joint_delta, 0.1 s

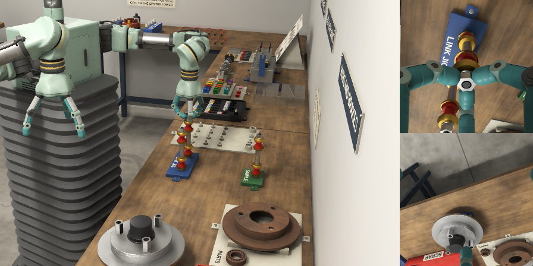R joints 109 69 -83 116 -127 140 119, 383 -369 284, 0 0 -100, 55 84 0, 142, tips 0 -82 147, 71 41 147, -71 41 147. L joints 88 32 -82 103 -131 119 96, 489 131 153, 0 0 -100, 42 91 0, 15, tips 0 16 133, 13 -8 132, -13 -7 133. Torso joints 402. Base. Camera 1246 -1190 776, -43 81 -40, 87 49 3

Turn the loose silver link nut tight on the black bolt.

L537503446501556441188485t500494496i492505495m509505494 B500500500
